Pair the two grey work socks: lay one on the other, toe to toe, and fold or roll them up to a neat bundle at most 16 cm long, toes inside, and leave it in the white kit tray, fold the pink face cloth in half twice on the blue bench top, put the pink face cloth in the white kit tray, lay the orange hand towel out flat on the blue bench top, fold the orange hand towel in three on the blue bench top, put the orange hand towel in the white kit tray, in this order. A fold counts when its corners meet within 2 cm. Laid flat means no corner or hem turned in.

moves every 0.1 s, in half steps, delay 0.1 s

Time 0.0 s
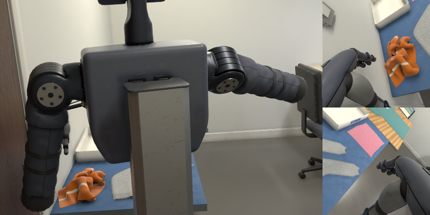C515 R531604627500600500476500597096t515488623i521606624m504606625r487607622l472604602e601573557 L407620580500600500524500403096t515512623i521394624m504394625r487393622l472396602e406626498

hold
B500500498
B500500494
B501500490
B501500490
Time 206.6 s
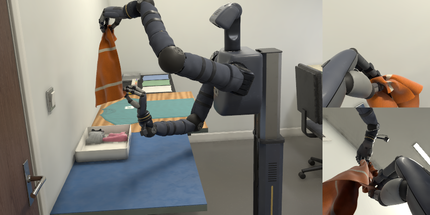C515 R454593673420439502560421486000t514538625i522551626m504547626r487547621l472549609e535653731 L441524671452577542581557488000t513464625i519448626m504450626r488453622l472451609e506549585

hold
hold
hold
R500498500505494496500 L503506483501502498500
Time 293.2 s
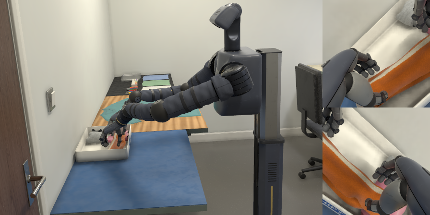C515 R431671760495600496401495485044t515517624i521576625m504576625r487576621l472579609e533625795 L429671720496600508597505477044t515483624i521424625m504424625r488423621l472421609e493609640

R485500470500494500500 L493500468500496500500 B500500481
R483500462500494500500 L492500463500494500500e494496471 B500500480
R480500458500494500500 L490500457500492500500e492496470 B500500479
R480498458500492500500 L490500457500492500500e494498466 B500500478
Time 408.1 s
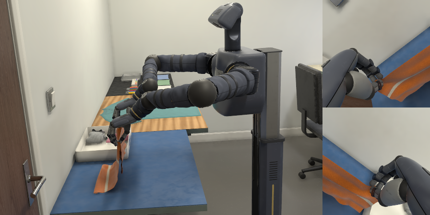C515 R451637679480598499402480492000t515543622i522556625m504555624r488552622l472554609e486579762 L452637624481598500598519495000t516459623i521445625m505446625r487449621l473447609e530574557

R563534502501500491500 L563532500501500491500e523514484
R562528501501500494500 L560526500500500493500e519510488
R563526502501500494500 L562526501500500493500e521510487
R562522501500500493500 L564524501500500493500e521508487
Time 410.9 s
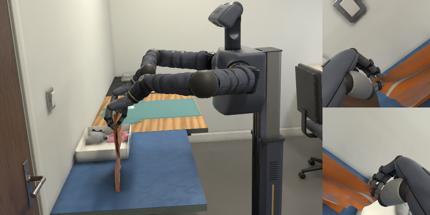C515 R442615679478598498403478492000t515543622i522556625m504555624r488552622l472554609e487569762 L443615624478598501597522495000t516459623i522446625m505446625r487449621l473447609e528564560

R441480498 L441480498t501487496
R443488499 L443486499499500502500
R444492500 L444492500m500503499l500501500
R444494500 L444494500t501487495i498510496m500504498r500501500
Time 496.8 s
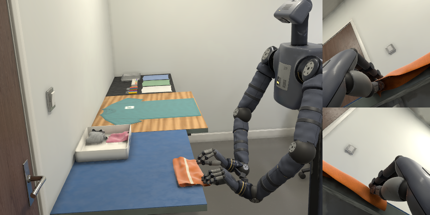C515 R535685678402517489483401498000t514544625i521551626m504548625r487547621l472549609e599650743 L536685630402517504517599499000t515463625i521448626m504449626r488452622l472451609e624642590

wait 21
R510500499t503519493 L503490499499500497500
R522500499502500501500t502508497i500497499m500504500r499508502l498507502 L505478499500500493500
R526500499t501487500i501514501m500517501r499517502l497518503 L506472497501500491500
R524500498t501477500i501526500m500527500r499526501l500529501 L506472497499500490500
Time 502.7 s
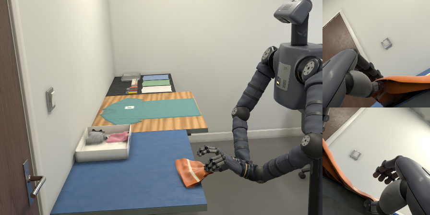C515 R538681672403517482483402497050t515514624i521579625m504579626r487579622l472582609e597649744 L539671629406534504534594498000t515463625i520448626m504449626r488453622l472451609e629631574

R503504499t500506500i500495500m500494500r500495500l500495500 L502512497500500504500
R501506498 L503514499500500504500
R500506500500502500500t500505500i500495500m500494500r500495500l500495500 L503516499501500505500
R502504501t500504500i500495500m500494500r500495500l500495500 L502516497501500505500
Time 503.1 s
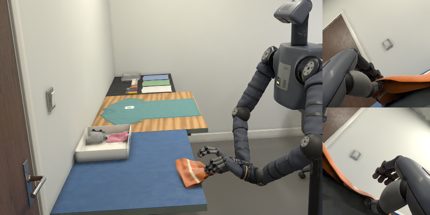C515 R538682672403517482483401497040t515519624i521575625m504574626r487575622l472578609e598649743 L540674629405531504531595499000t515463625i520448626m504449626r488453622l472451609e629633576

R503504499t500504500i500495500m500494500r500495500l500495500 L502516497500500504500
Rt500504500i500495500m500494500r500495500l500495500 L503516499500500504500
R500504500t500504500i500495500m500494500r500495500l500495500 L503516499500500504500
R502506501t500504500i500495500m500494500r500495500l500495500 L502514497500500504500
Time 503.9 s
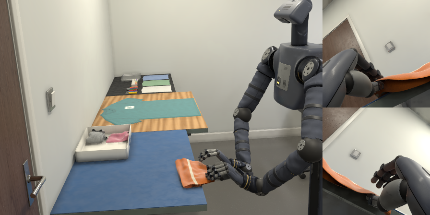C515 R539684672403517483483401497018t515528624i521563625m504559626r487563622l472565609e599650741 L541680628403523505523597499000t515463625i520448626m504449626r488453622l472451609e627637582

R502504501t500505500i500495500m500494499r500495500l500495500 L502514497500500504500
R503504499t500505500i500495500m500494500r500494500l500495500 L503508499
Rt500505500i500495500m500495500r500494500l500495500
R500504500t499505500i500495500m500495500r500494500l500495500
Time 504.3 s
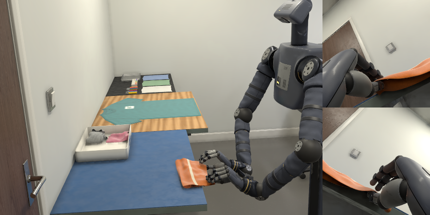C515 R539685672403517484483402497005t516534625i521557626m504552626r487556622l472559609e600650740 L541682627402521505521598499000t515463625i520448626m504449626r488453622l472451609e627639584

R500504500t499505500i500494500m500495500r500494500l500494500
Rt500505500i500494500r500494500l500494500
Rt500506500i500494499r500495500l501494500
Rt500508499i500495498 L500500500
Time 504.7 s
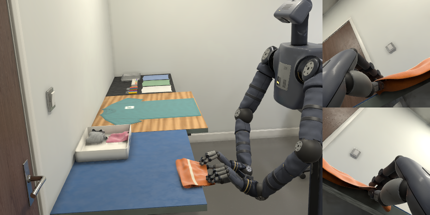C515 R539686672403517484483401497000t515537625i521551626m504548627r487549622l472552609e600650740 L541683627402521505521598499000t515463625i520448626m504449626r488453622l472451609e627638584

Rt500507498m500497498
Rt501513495i499492497m500495497
Rt502519492i498488495m501493496
Rt502521492i498487495
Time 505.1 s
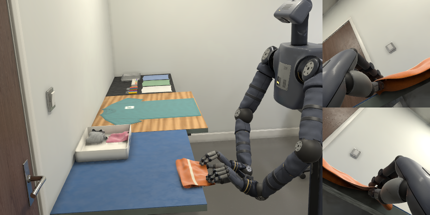C515 R539686672403517484483402497000t515538625i522551626m503548626r487547622l473549609e600650740 L541683627402521505521598499000t515463625i520448626m504449626r488453622l472451609e627639584

hold
hold
hold
L500498500t502481493i500510496m500505497r500498500l500498500
L500496500t501493497i501499500m500497499r499492500l499493501
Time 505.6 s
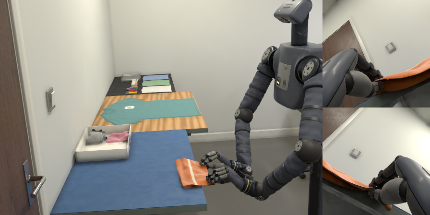C515 R539686672403517484483402497000t515538625i521550626m504548626r487547622l473549609e600650740 L541682627402521505521598499000t515463625i521448626m504449626r488453622l473451609e627638584

L498496499t500505499i500491500m500488500r500486500l499487500
L498496499502500501500t500508499i499492498m500488499l500486500
L500496500t500510499i499487498m500489499r501492500
L499494502t500506500i500493499m500496499r500494500l501493500
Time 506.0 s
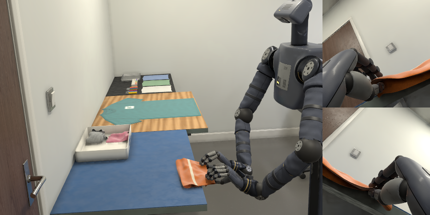C515 R539686672403517484483402497000t515538625i521550626m504548626r487547622l473549609e600650740 L541682627402521505521598500016t515469624i521439625m504436625r488439622l472436610e627638583

Li500496501m500499500
L500496500
hold
L500498500
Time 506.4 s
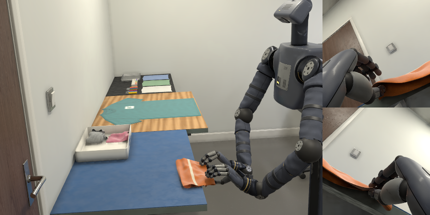C515 R539686672403517484483402497000t515538625i521550626m504548626r487547622l473549609e600650740 L540681627402521505521598500021t515471624i521435626m504435625r488435622l473433610e627638583

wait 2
L504500500
L512498500
L516498500
L514500499
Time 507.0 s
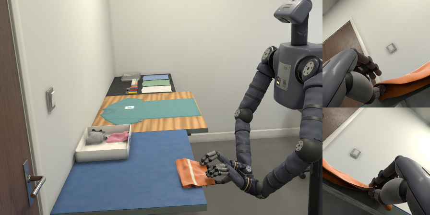C515 R539686672403517484483402497000t515538625i521550626m504548626r487547622l473549609e600650740 L542680627402520505521598500021t515471624i521435626m504435625r488435622l473433610e628638582

L509500501
hold
hold
hold
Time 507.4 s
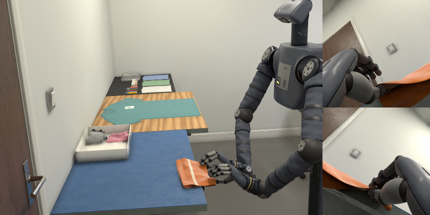C515 R539686672403517484483402497000t515538625i521550626m504548626r487547622l473549609e600650740 L543680627402521505521598500021t515471624i521435626m504435625r488435622l473433610e629638582

hold
hold
Lt500494500i500506500m500505500r500505500l500506500
L500502500
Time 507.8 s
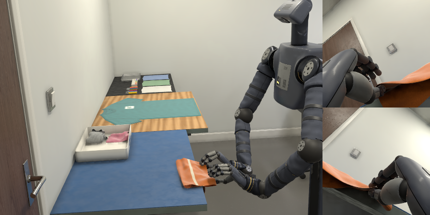C515 R539686672403517484483402497000t515538625i521550626m504548626r487547622l473549609e600650740 L543680627402521505521598500021t515471624i521435626m504435625r488435622l473433610e629638582

Li500506500m500505500r500505500l500506500
L502502501t500496500i500506500m500505500r500505500l500506499
L502502501t500496500i500506500m500505500r500505500l500506500
L502502501t500496500i500507500m500505500r500505500l500506500
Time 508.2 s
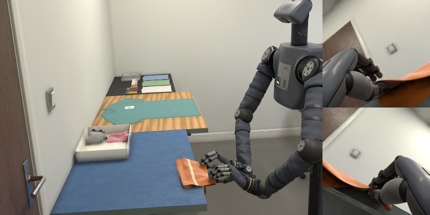C515 R539686672403517484483402497000t515538625i521550626m504548626r487547622l473549609e600650740 L544681627402521505521598500007t515465624i521443626m504442625r487442622l472441609e629638582

L503502499t500496500i500507499m500505500r500505500l500505500
Lt500496500i500507498m500505500r500505500l500506500
L500502500t500495500m500505500r500505500l500505500
Lt500493500m500506500r500505500
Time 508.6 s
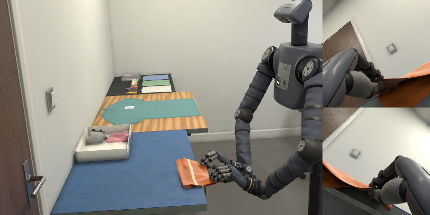C515 R539686672403517484483402497000t515538625i521550626m504548626r487547622l473549609e600650740 L544681627402521505521598500000t515463625i521449626m504448626r487448622l472448610e629638582

Li500502499m500501499r500504500
Lt501489496i499506498m500503498
Lt502481493i499510496m501505497
Lt502478491i498513495m501507497
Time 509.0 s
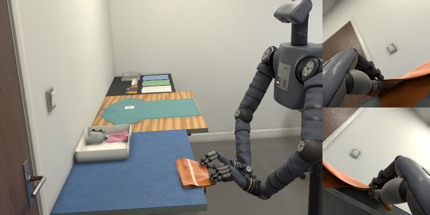C515 R539686672403517484483402497000t515538625i521550626m504548626r487547622l473549609e600650740 L544682627402521505521598500000t514461626i521448626m504449626r487452622l472451610e629638582

hold
hold
hold
hold
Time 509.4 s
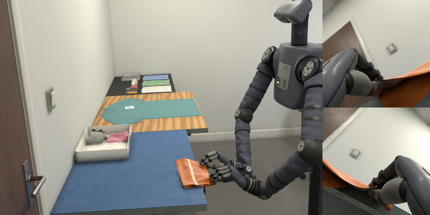C515 R539686672403517484483402497000t515538625i521550626m504548626r487547622l473549609e600650740 L544682627402521505521598500000t514461625i520449626m504450626r487453622l472451610e629638582

hold
hold
hold
hold
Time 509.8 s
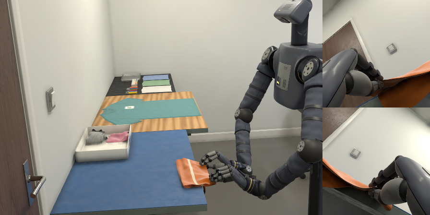C515 R539686672403517484483402497000t515538625i521550626m504548626r487547622l473549609e600650740 L544682627402521505521598500000t514461625i520449626m504450626r487453622l472451610e629638582

hold
R499484502501502491500 L497486498500498493500
R498466503504502481500 L494472499499498486500
R497448505503502474500e467480564 L489460498499498478500
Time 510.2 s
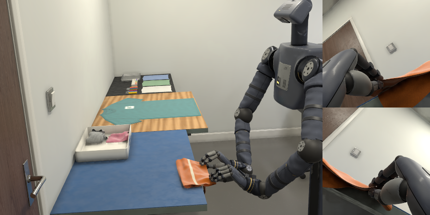C515 R539683672404522485478402497000t515538625i521550626m504548626r487547622l473549609e598649745 L543680627403524504524597500000t514461625i520449626m504450626r487453622l472451610e630635579

R498438508504502470500e467476564 L488454497497498473500
R494432506505502468500e471474557 L488446497498500471500
R491428504505502468500 L487440499499500469500
R486424504505502468500 L482430499499500467500i500513495
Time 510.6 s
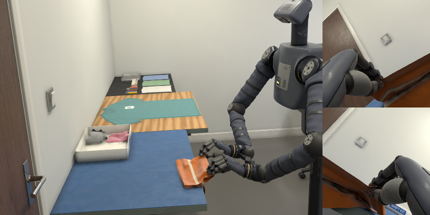C515 R538671673411544488456410494000t515538625i521551626m504548626r487547622l473549609e591643758 L541670627410544503544590499000t514461625i520449626m504450626r487453622l472451610e632625569

R483420506504502465500e471470529 L481422501498502464500e499434458
R481418505505500464500e467466520 L478418501498502464500e491432464
R481418505505500464500e466466510 L478418501498502464500e487434471
R481418505505502464500e463466499 L478416501499500462500e481434477
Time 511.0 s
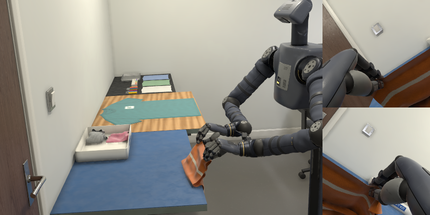C515 R535656674424564490436423492000t515538625i521551626m504548626r487547622l473549609e587638762 L538656627423563503563577498000t514461625i521449626m504450626r487453622l472451610e631614562

R482416503505502464500e460462488 L478414501499500462500e472434484
R482412503505502468500e460460481 L478412501497502466500
R484410504503500471500e460458477 L479410500497502470500
R484410504503500471500e461456472 L481408501497500473500
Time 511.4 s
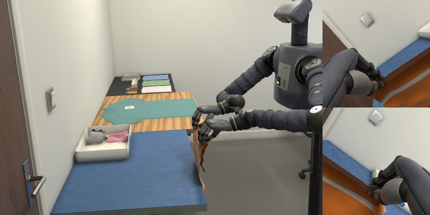C515 R531636675446584493417445490000t515538625i521551626m504548626r487547622l473549609e576628759 L533636628445583503583555496000t514461625i521449626m504450626r487453622l472451610e624597558

R485410503503502474500e460452465 L483408502499500474500
R485412505502502476500e461448463 L481410501499500474500
R486414504502502476500e463444464 L481412501496500475500
R486424504503502479500e463432476 L485422503497500477500
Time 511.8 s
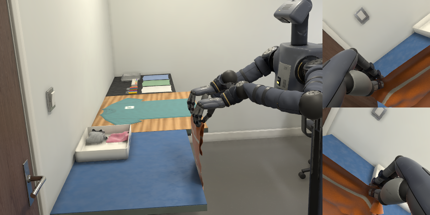C515 R529616676463593495408463490000t515538625i521551626m504548626r487547622l473549609e568617751 L530616629462593503592538495000t515461625i521449626m504450626r487453622l472451610e616585560

R489438503503500483500e466426494 L488438500498500483500
R495466501e481452501 L493464500
R499490502 L498488499499500497500
R499500502500502500500
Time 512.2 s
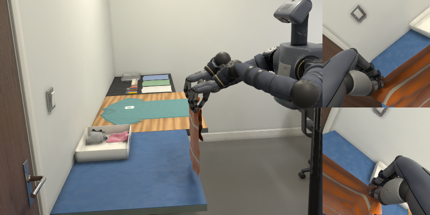C515 R527606676473596497404473489000t515538625i521551626m504548626r487547622l473549609e563607750 L529606629472596502596528494000t515461625i521449626m504450626r487453622l472451610e613579561

hold
R500502500500500500500
hold
hold
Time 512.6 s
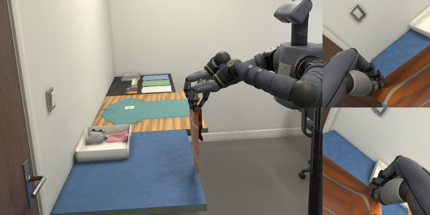C515 R527606676473596497404473490000t515538625i521551626m504548626r487547622l473549609e563607750 L529606629472596502596528494000t515461625i521449626m504450626r487453622l472451610e613579561

R499500502
hold
hold
hold
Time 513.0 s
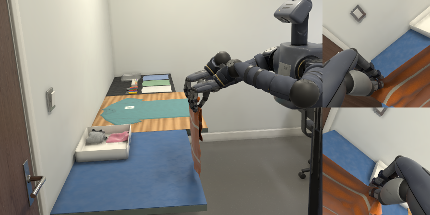C515 R527606676473596497404473489000t515538625i521551626m504548626r487547622l473549609e563606750 L529605629472596502596528494000t515461625i521449626m504450626r487453622l472451610e613579561

hold
hold
hold
hold
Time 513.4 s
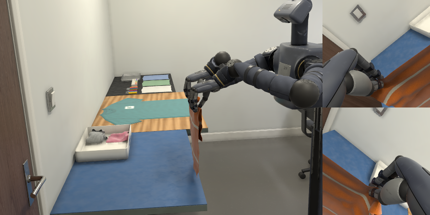C515 R527606676473596497404473490000t515538625i521551626m504548626r487547622l473549609e563606750 L529605629472596502596528494000t515461625i521449626m504450626r487453622l472451610e613579561

hold
hold
hold
hold
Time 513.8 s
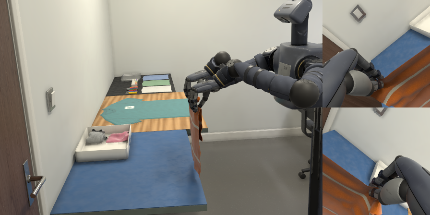C515 R527606676473596497404473490000t515538625i521551626m504548626r487547622l473549609e563606750 L529605629472596502596528494000t515461625i521449626m504450626r487453622l472451610e613579561

hold
hold
hold
hold
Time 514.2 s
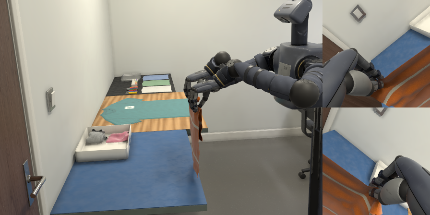C515 R527606676473596497404473490000t515538625i521551626m504548626r487547622l473549609e563606750 L529605629472596502596528494000t515461625i521449626m504450626r487453622l472451610e613579561

R516512500 L514512499
R534524501 L529524498
R538532502 L536532498
R536534502 L534536497
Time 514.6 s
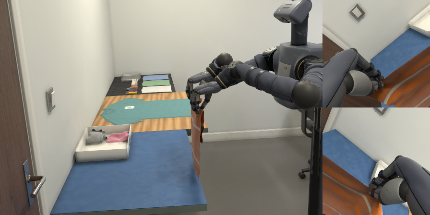C515 R532609676473596497404473490000t515538625i521551626m504548626r487547622l473549609e564610751 L533609629472596502596528494000t515461625i521449626m504450626r487453622l472451610e616581560

R524542502 L524544498
R511550502 L510550499501498498500
R490548501501500498500 L489548498499498497500
R471540502500500496500 L471540497500500496500
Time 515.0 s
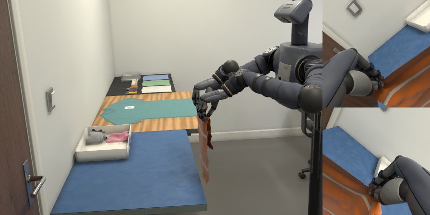C515 R536618676473596497404473489000t515538625i521551626m504548626r487547622l473549609e567616752 L537618629473596502596527494000t515461625i521449626m504450626r487453622l472451610e618585559

R451528501501502494500e498498511 L453528498500500493500
R434518501501500491500e494488506 L437518498498500492500
R426518500502500489500e495488501 L426518496499500490500
R423522501502500489500 L421522496499500490500
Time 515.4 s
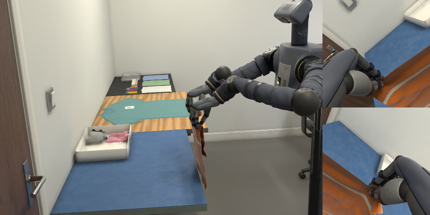C515 R525624676479598498403479489000t515538625i521551626m504548626r487547622l473549609e567614753 L526624629478598502597522494000t515461625i521449626m504450626r487453622l472451610e610587564

R421528500502500489500 L420528497499498490500
R418532501500500488500 L419532496500498488500
R416536502500500488500 L417536495498500487500e445500547
R416538502502500489500 L419538496497500489500
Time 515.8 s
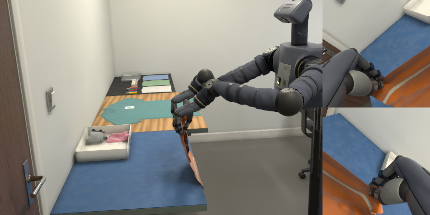C515 R508631675488599499401488489000t515538625i521551626m504548626r487547622l473549609e565612750 L509631629488599502599512494000t515461625i521449626m504450626r487453622l472451610e598588573

R423536501501500491500 L424538495499500490500
R432536502501502491500 L431540495499500490500
R436538502501502491500 L438538496499498490500
R439542501501500491500 L440540495498498492500
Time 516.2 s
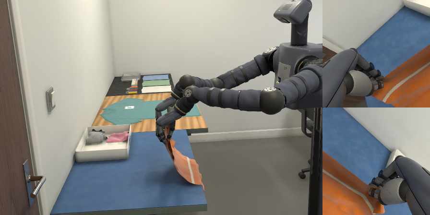C515 R493639675497600500401497489000t515538625i521551626m504548626r487547622l473549609e564609741 L493639628497600501600503494000t515461625i521449626m504450626r487453622l472451610e587590585

R439542501501500491500 L440542495498500492500
R441540502501500491500 L442542496498500492500
R447538504502500492500e495454441 L446538496498500492500
R456532504501500494500e497450433 L455532497497500494500
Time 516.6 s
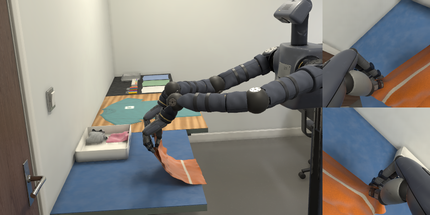C515 R481648674505600500401505489000t515538625i521551626m504548626r487547622l473549609e563602729 L481648628504600501600496494000t515461625i521449626m504449626r487453622l472451610e578593602

R472516504e501466454 L474520497498498496500
hold
R497500505
hold
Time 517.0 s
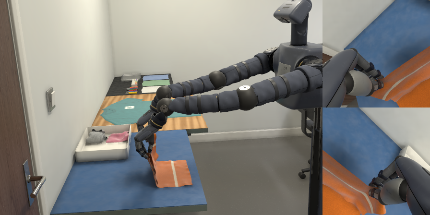C515 R476651674508600500401508489000t515538625i521551626m504548626r487547622l473549609e563597723 L477651628507600500600493494000t515460625i521449626m504449626r487453622l472451610e575593610

hold
hold
hold
hold
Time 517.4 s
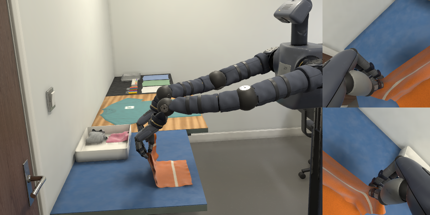C515 R476651674507600500401507489000t515538625i521551626m504548626r487547622l473549609e563597723 L477651628507600500600493494000t515460625i521449626m504449626r487453622l472451610e575593610

hold
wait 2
L500502496
R497506505500494504500 L502508497500500504500
R495514504499488509500e494512526 L502514497499500509500
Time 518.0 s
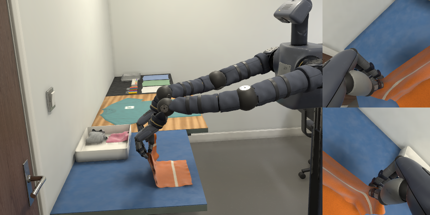C515 R476651674507600500401507488000t515538625i521551626m504548626r487547622l473549609e563598724 L477651628506600500600494494000t515460625i521449626m504449626r487453622l472451610e576594609

R493518505501486510500e495508527 L503518495499500509500
R493516505501486510500e496508523 L505518496499502509500
R497510505500490504500e497506517
R499504506 L500504496
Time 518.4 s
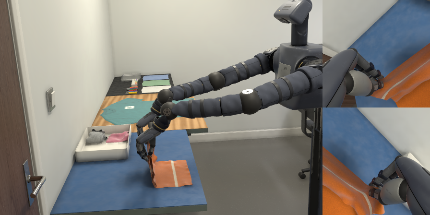C515 R475655674500600501402500478000t515538625i521551626m504548626r487547622l473549609e562600728 L477655628500600500600500493000t515461625i521449626m504449626r487453622l472451610e578596604

hold
hold
hold
hold
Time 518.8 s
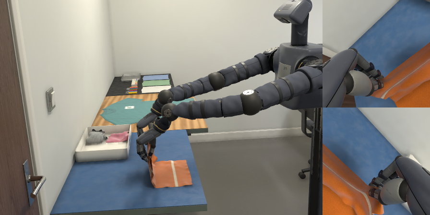C515 R475655674500600500403500477000t515538625i521551626m504548626r487547622l473549609e562600728 L477655628500600500600500493000t515461625i521449626m504449626r487453622l472451610e578596605

hold
R518502506499502506500 L521502496498498503500
R535504507498502511500 L540504495498498508500e530500432
R549508508498502511500 L553508496498498511500e539502425
R553510508498502511500 L556510496500500512500e539508433
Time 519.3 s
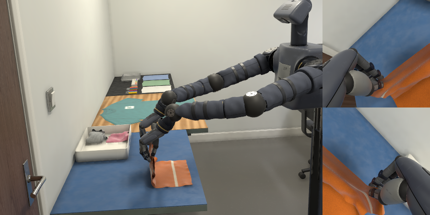C515 R479655674495600499403495478000t515538625i521551626m504548626r487547622l473549609e563605740 L482655628496600499600504494000t515461625i521449626m504449626r487453622l472451610e583597594

R554514506498504511500 L556516496501500510500e539510442
R552518507498504511500 L553518496501500510500
R549522508498502511500 L550522497501500510500
R549526508497502512500 L550524497500500512500
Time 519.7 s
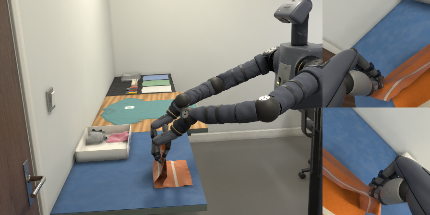C515 R491658675487599497403486480000t515538625i521551626m504548626r487547622l473549609e565612751 L493658628487599500599513494000t515461625i521449626m504449626r487453622l472451610e592600582

R547528507499502513500 L550526497501500514500
R547528507499502513500 L549528496501500514500
R544528505497502512500e520528526 L544528496502498513500
R539526504497502512500e517524522 L539526497500498512500
